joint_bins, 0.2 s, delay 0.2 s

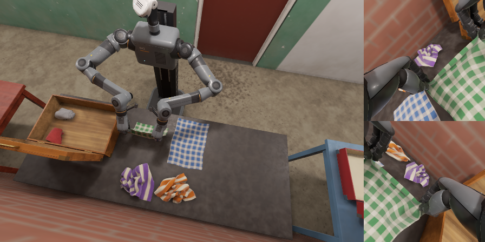R joints 66 52 -69 110 45 -68 67, 615 -49 939, 1 1 -100, 98 19 1, 0, tips 17 39 124, 24 51 125, 6 50 125, -13 47 121. L joints 50 61 -54 115 45 -69 57, 611 146 938, 0 -1 -100, -99 15 0, 0, tips 15 -39 124, 24 -52 125, 6 -51 125, -13 -48 121. Torso joints 619. Base. Camera 918 348 1999, -39 -6 -92, -22 97 3

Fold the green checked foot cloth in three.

142 133 134 132 145 119 125 0 128 128 128 128 128 128 128 128 128 128 128 128 138 132 137 131 143 116 125 0 128 128 128 128 128 128 128 128 128 128 128 128 125 128 128 128
